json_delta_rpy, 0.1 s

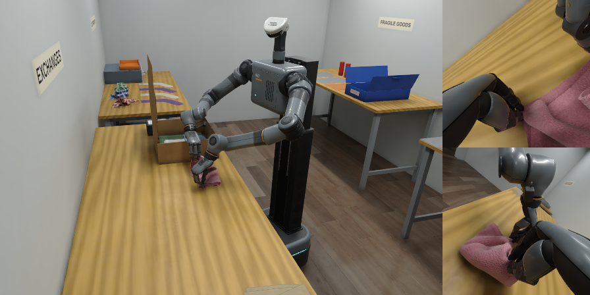R 536 -1 95, 4 17 -98, 25 95 18, 0, tips 16 33 123, 24 49 124, 6 48 125, -13 48 121. L 578 139 27, -14 1 -99, -99 7 14, 0, tips 16 -41 123, 24 -55 125, 6 -46 123, -13 -48 121. Base. Camera 1207 1431 860, -45 -79 -41, -87 49 1

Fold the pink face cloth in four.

{"left": {"position": {"x": 0.1, "y": 0.0, "z": -2.5}}}
